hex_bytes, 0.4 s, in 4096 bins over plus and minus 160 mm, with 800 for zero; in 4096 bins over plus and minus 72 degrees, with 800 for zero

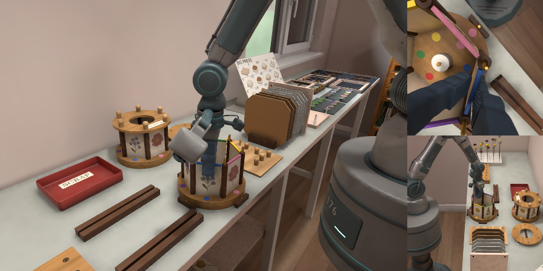R 19 386 601, 0 100 1, -17 1 -99, 8. Base. Camera 496, 1 43 90, 100 -2 0

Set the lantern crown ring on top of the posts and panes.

8057FA7AD800800800E66800800800
